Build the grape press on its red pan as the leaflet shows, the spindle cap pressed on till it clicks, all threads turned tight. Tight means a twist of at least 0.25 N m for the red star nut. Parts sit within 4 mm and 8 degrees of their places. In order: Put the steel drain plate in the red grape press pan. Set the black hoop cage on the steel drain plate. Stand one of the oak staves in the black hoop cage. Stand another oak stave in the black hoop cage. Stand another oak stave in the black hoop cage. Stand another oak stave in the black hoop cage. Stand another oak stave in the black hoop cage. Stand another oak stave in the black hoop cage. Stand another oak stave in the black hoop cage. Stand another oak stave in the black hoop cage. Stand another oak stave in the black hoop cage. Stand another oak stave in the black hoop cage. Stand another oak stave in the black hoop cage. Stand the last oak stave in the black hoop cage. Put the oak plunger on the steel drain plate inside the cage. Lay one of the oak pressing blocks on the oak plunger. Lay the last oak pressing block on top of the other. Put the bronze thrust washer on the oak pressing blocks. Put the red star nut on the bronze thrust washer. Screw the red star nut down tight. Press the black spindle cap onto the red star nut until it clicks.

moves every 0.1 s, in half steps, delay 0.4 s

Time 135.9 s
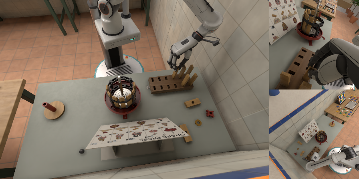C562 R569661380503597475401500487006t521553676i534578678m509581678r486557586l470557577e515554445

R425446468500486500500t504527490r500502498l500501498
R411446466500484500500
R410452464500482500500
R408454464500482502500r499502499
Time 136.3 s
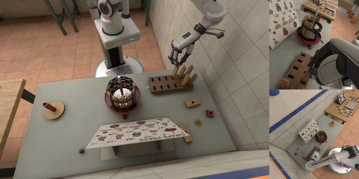C562 R565649378504597475401500484006t521553676i534578678m509580678r486558581l469558574e507547447

R406454462498484502500
R408456462498484502500
R408458462500482502500
R408456462500482502500
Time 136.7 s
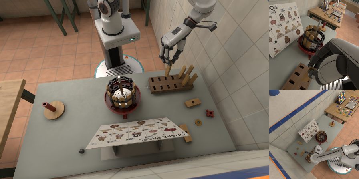C562 R546638371509597476404501471006t521553676i534578678m509580678r486560580l469559572e489535451

R406456462498484502500
R408456462498484502500
R408456462498482502500
R408456462498484500500
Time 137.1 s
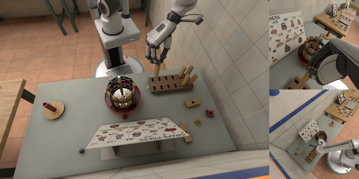C562 R527628363512597478409501458006t521553676i534578678m509580678r486561580l469559572e472529458

R417462466498486500500
R433468473498488502500
R457480482498492502500
R482492491498498502500
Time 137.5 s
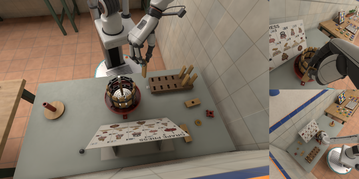C562 R507618355515597479416501446006t521553676i534578678m509580678r486561580l469559572e459527468

hold
hold
hold
R502524502498508504500
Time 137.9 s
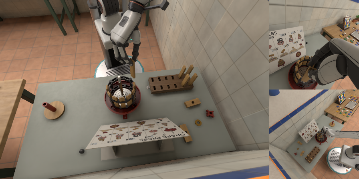C562 R494612350517597480421501439006t521553676i534578678m509580678r485561580l469559572e456526472

R504546504498516508500
R504556504
R502552502500504502500
R498550502
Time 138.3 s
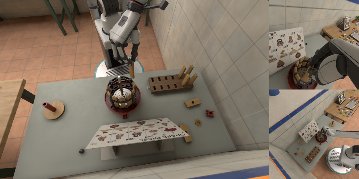C562 R494612350515597479420500440006t521553676i534578678m509580678r486561580l469559572e457526471

R500550502
R498566502
R500584500
R498590502
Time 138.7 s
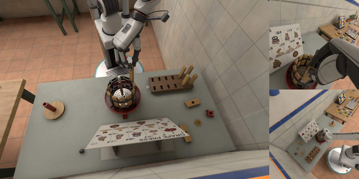C562 R495623350511597478416497446006t521553676i534578678m509580678r486561580l469559572e460527466

R498580502
R498568502
R500552502
R500528502
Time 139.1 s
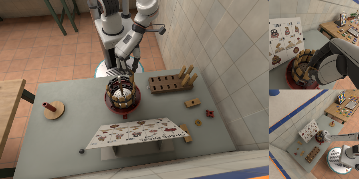C562 R495639350511597478416497446006t521553676i534578678m509580678r485561580l469559572e464528460

hold
hold
hold
R498502500t504521493i497489496m499490496
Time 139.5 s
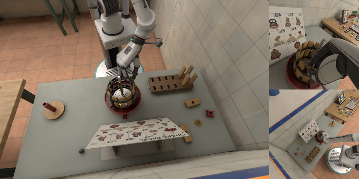C562 R495652350511597478416497446006t521553676i534578678m509581678r485561580l469559572e468529454

R498504500t501507498i499496499m500497499
Rt500499500i500501500m500501500
Rt500499500i500501500
Rt500499500i500502500m500502500
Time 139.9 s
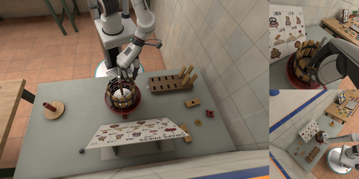C562 R495652350511597478416497446006t522553676i534578678m509581678r485561580l469559572e468529454

Rt500498500i500502500m500502500
R500500500t500495500i500507500m500506500r500499502l500499502
R500480500t500492500i500509500m500507500r500500505
R502456500t500495500i500507500m500505500r500499506l501498507
R512438503500502500500r501495506l501499505
R530438505500504500500r500496506l502497505
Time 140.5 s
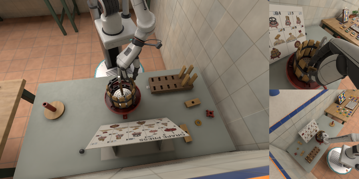C562 R495652350511597478416497446012t521549677i534582679m509584678r486561580l469559572e468529454

R560452509500508500500r500499507l501498504
R587474514500512498500l501499504
R603496517500514498500r500500503
R609510517502516500500r500500501l500500502
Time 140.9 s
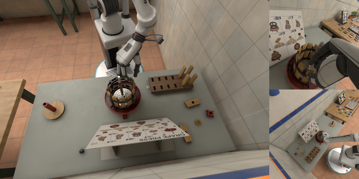C562 R497642351511597477416497447025t521543677i534590679m509590678r486557588l469557579e465528459

R611520517502516500500
R609526519500514498500
R605526519500514496500
R607526519500514496500
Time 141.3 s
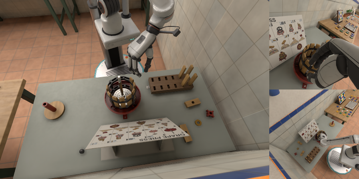C562 R515637353509597476411497455026t521543677i534590679m509590678r486557593l470555583e476531453

R609526517500514498500
R609528517500514498500
R609528517500514498500
R607528519500514496500
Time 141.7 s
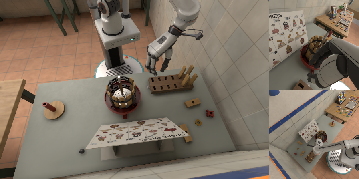C562 R538641357506597475406497466026t521543677i534590679m509590678r486557594l469555584e492539445

R605532519500514496500
R599534517500512498500
R582536512500510498500
R560536509498506496500
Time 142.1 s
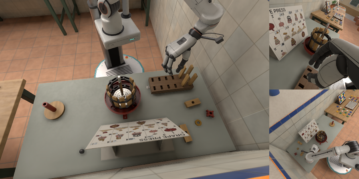C562 R562646361503597474403497477026t521543677i534590679m509590678r486557594l469555584e511553440

R530524503498502496500
R510510502
R500502500500500498500
hold
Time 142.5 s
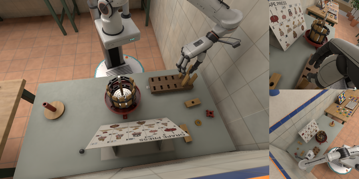C562 R581652364501597474401498487026t521543677i534590679m509590678r486557594l469555584e525571437

hold
R498516500500500498500t500502500i500497500m500498500
R496532500502500496500t500505500i500493500m500495500
R494540500t500505500m500495500
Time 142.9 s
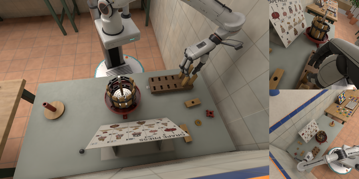C562 R584655364502596474401499487026t521543677i534590679m509590678r486557594l469555584e525572436

R496534500t500505500i500493500m500494500
R498522502t500505500i500493500m500494500
R498508502t500505500i499493499m500494500
Rt499500500i499495499m500494500
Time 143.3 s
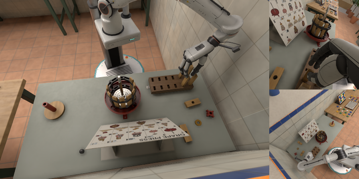C562 R584660364503597474401500487016t521547677i534584679m509585678r486557594l469555584e525573436

Rt500507497i499496498m500497498l501501500
Rt502518494i498492497m499494496r500501496l501501497
Rt503528490i497488496m499491494r500500496l501501496
Rt503528490i497487495m499488494r500500496
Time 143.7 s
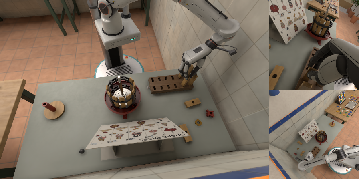C562 R583663364504597474401500487009t521549677i534578679m509579679r486557594l469555584e526573436

Ri497486495r500500496l501501496
Rr500500496
Rr500501496l500501497
Rr500501496l500501497
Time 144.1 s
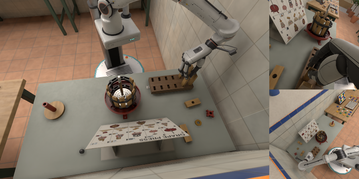C562 R583663364504597474401500487006t521552676i533578678m509579678r486557590l470556581e526573436

hold
Rr499501496l500501497
hold
R498484500
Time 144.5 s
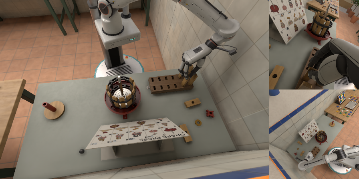C562 R583663364504597474401500487006t521552676i533578678m509579678r486558585l470558576e526573436

R498460500r500502498l500501499
R492432500500498500500
R480414499500494500500
R458410496500488500500
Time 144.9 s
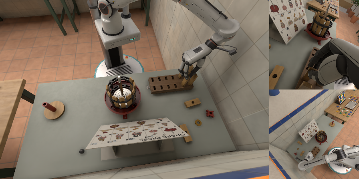C562 R583662364503597474401500487006t521552676i533578678m509579678r486558581l469559573e526573436

R436424493500482500500
R416438492500476500500
R404450494500472500500
R396456491500470502500
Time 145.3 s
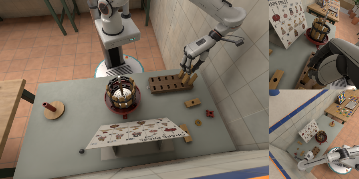C562 R579645364505597474402501482006t521552676i533578679m509579678r486560580l469560573e519562438

R392462491500470502500
R392464489500470502500
R390464489500468502500
R392464489500468502500
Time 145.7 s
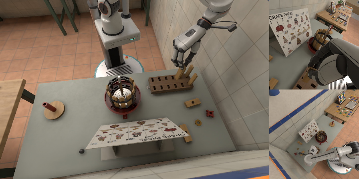C562 R560633362511596476408501462006t521552676i533578679m509579678r486560580l469560573e498541446

R392464489500468502500
R392464489500470502500
R392466489498470500500
R392466489498468500500
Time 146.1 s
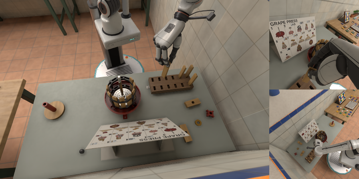C562 R537625360516597480420501440006t521552676i533578679m509579678r486560580l469560573e475530457

R392466487498468502500
R394466487498470502500
R396470487498472500500
R404478488498474502500
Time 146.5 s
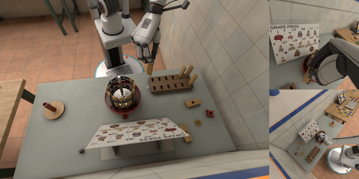C562 R514617358521596484437501422006t521552676i533578679m509579678r486560580l469560573e455526473

R428494491498480502500
R454504494500488502500
R480506497
R494502500498500502500
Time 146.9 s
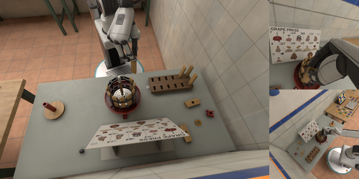C562 R492611356524596489456501410006t521552676i533578679m509579678r486560580l469560573e450528488

hold
hold
hold
hold
